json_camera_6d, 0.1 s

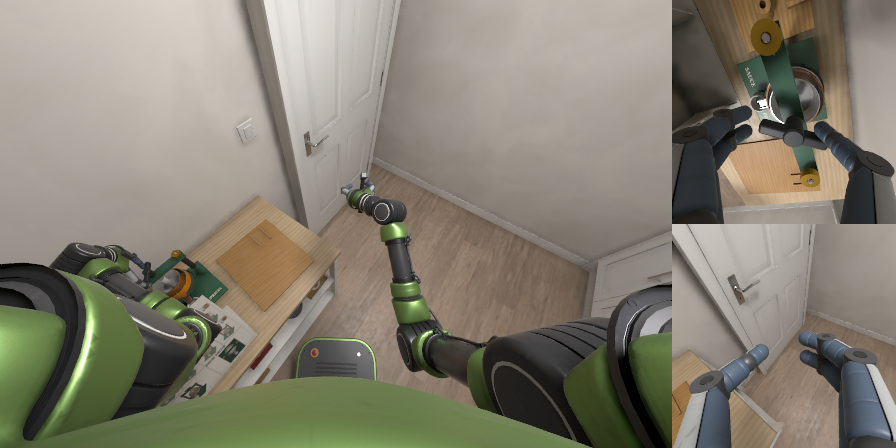R 79 -140 829, -1 -48 88, 100 -2 0, 33, tips 0 -26 145, 12 24 147, -12 25 146. L -668 179 775, 5 59 80, -51 -68 53, 68, tips 0 43 146, 12 -43 146, -12 -43 147. Base. Head 2 58. Camera 1009, 0 -53 -85
{"right": {"position": [0.079, -0.140, 0.829], "rotation": [-0.015, -0.877, -0.481, 1.000, -0.016, -0.003], "gripper": 0.033, "thumb": [0.000, -0.026, 0.145], "index": [0.012, 0.024, 0.147], "middle": [-0.012, 0.025, 0.146]}, "left": {"position": [-0.668, 0.179, 0.775], "rotation": [-0.859, 0.435, -0.269, -0.510, -0.678, 0.530], "gripper": 0.068, "thumb": [0.000, 0.043, 0.146], "index": [0.012, -0.043, 0.146], "middle": [-0.012, -0.043, 0.147]}, "base": [0.000, 0.000, 0.000], "head": [0.034, 1.013]}

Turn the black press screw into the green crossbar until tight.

{"right": {"position": [0.080, -0.140, 0.829], "rotation": [-0.014, -0.876, -0.482, 1.000, -0.015, -0.002], "gripper": 0.033, "thumb": [0.000, -0.026, 0.145], "index": [0.012, 0.025, 0.146], "middle": [-0.012, 0.025, 0.146]}, "left": {"position": [-0.628, 0.174, 0.779], "rotation": [-0.859, 0.434, -0.270, -0.509, -0.680, 0.528], "gripper": 0.071, "thumb": [0.000, 0.045, 0.146], "index": [0.012, -0.044, 0.146], "middle": [-0.012, -0.043, 0.147]}, "base": [0.000, 0.000, 0.000], "head": [0.034, 1.013]}
